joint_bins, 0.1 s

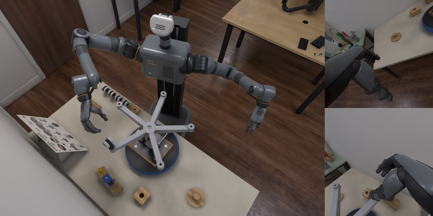R joints 109 85 -91 111 105 -37 69, 633 -129 556, 5 68 -74, 100 -6 1, 52, tips 17 12 124, 27 81 125, 6 81 124, -16 81 121. L joints -38 39 66 122 80 -90 -22, 241 608 324, -1 1 -100, -100 0 1, 96, tips 17 11 122, 29 -103 124, 6 -105 125, -13 -41 67. Torso joints 612. Base. Camera 1021 329 1516, -50 -18 -84, -33 94 -1

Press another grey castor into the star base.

122 140 133 134 145 124 103 139 128 128 128 128 128 128 128 128 128 128 128 128 128 128 128 127 128 128 128 255 128 128 128 128 128 128 128 128 128 128 128 128 128 128 128 128
